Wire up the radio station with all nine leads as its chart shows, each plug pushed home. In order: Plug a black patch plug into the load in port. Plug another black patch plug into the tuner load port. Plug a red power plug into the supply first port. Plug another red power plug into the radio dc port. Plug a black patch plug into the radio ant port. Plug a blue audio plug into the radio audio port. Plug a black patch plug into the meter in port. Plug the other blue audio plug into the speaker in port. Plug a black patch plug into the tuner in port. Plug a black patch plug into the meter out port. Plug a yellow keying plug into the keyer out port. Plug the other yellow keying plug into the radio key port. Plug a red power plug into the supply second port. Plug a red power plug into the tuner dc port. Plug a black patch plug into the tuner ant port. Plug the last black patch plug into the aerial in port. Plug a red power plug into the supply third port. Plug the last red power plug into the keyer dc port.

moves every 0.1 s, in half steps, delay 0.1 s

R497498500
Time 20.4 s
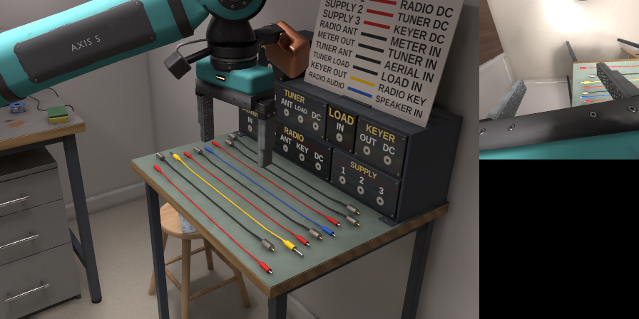C527 R497582418500600500430500572110

R488498519501500499500
R475498546503502497500
R458498581507502490500
R445500608514504483500
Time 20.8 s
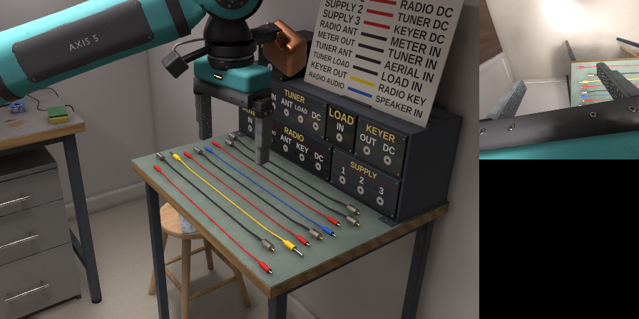C527 R496583422500600501431500572110

R438500624518506476500
R437500632522508472500
R438498636524510470500
R438498637526510469500
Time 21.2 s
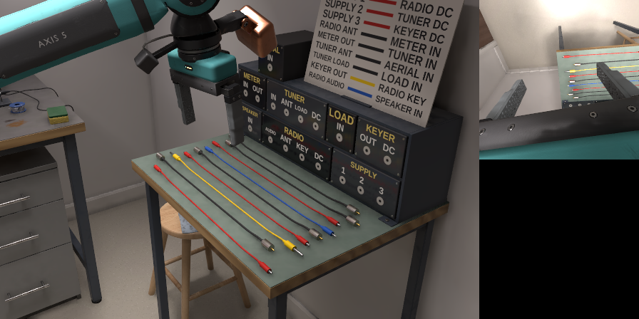C527 R487583440513599509433502574110

R435498637526510469500
R435498637526508469500
R436496637525508468500
R437496635527508467500
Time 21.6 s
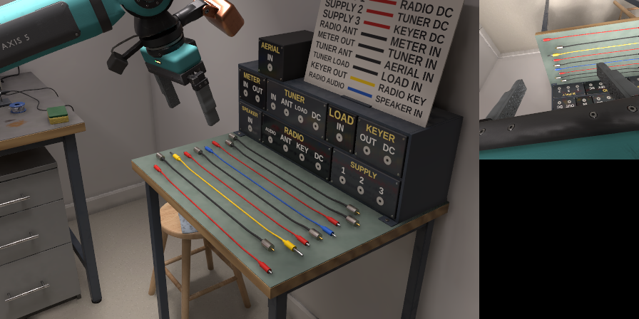C527 R478583462529594520438503578110

R437496636527510467500
R436496635526508469500
R435496635526508469500
R436496636526508469500
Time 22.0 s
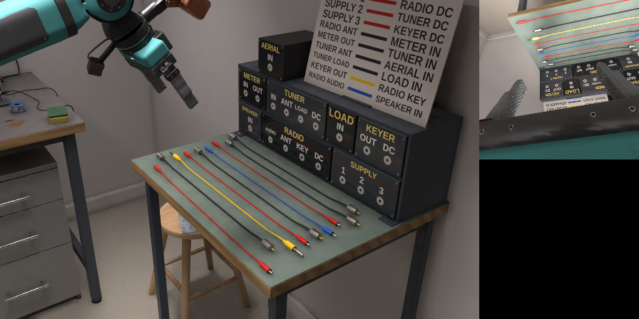C527 R469583482545584529442503582110

R437494632525508471500
R438494627523506475500
R445496614517504480500
R453496593512502487500
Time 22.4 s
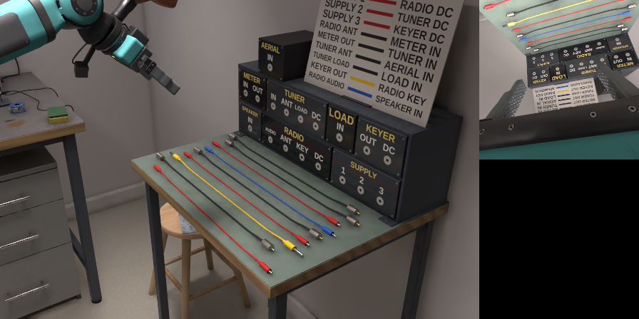C527 R459583503559572536446501584110

R466498563
R480498535
hold
hold
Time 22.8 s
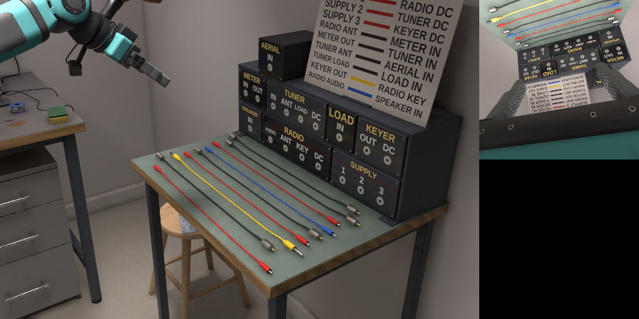C527 R455583513562568538447501585110

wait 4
R497496497
hold
hold
hold
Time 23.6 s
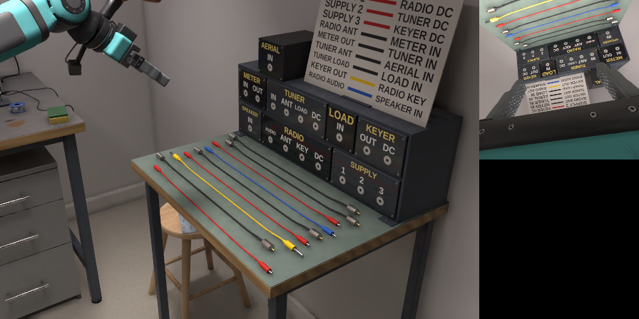C527 R454582513562568539447500585110

hold
E496509
E486532
E472565
E458600
E446627
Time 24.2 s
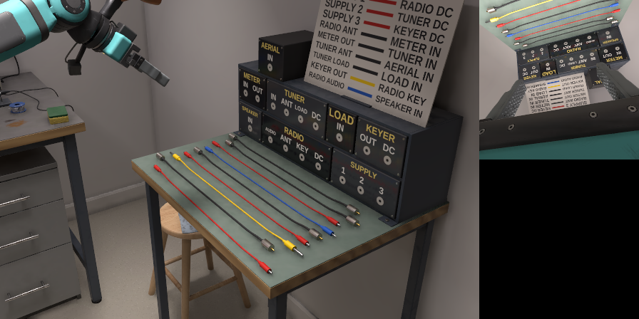C527 R454582513562568539447500585110

E440642
E440642
E446627
E458598
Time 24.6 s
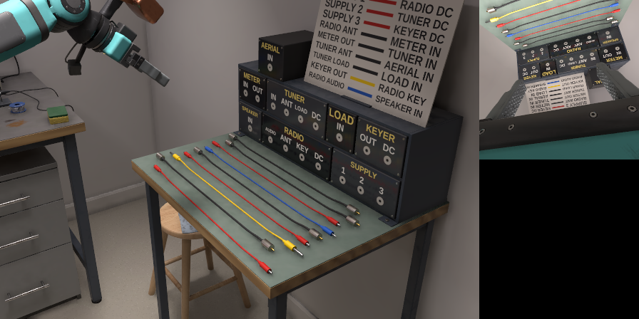C527 R454582513562568539447500585110

E474561
hold
hold
hold
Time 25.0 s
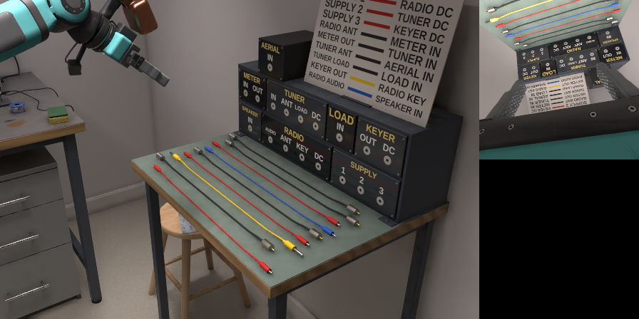C527 R454582513562568539447500585110

hold
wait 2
R526514500500510500460
R553532503501518498460
R586552509501530498460
